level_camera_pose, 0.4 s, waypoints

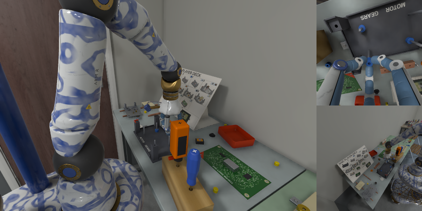R 47 354 540, 0 100 0, 32 0 95, 12, tips 0 -13 146, 12 6 146, -13 8 146. Base. Camera 437, 0 40 92, 100 0 0
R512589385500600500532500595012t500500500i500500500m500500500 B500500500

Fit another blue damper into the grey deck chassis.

R511593385500600501531499595000t500517490i478488484m521487486 B500499500
